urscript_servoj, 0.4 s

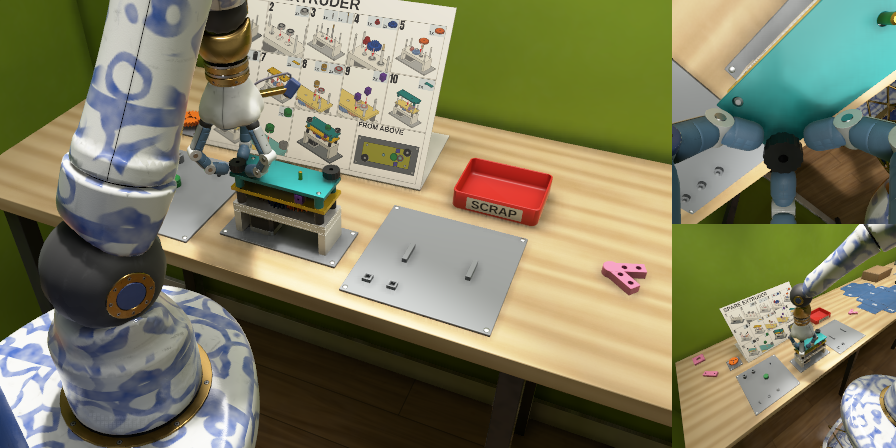R joints 31 23 46 118 -23 48 -162, 444 49 112, 0 -1 -100, -98 -17 0, 30, tips 0 -24 132, 20 11 132, -20 11 132. Torso joints 504. Base. Camera -343 -363 694, 75 25 -62, 31 -95 -1
servoj([0.5420, 0.4053, 0.7954, 2.0631, -0.4001, 0.8296, -2.8261])
rq_move(200)
set_thumb([0.000, -0.024, 0.132])
set_index([0.020, 0.011, 0.132])
set_middle([-0.020, 0.011, 0.132])
set_torso([0.504])
set_base([0.000, 0.000, 0.0000])

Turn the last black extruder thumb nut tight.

servoj([0.5408, 0.3935, 0.7919, 2.0730, -0.3980, 0.8155, -2.8097])
rq_move(214)
set_thumb([0.000, -0.018, 0.132])
set_index([0.016, 0.009, 0.132])
set_middle([-0.016, 0.009, 0.132])
